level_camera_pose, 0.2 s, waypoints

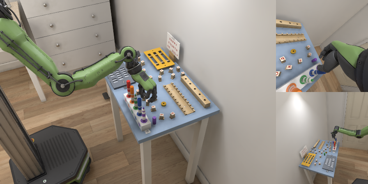R 5 783 792, -10 99 -6, 83 5 -55, 26, tips 15 27 125, 24 68 126, 7 67 126, -10 42 60. Base. Camera 927, -3 69 73, 100 4 0
R501696448490599494583505445026t500500500i500500500m500500500r500500500 B500500500

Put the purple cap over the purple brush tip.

R507705445477597489587515454027r500499505
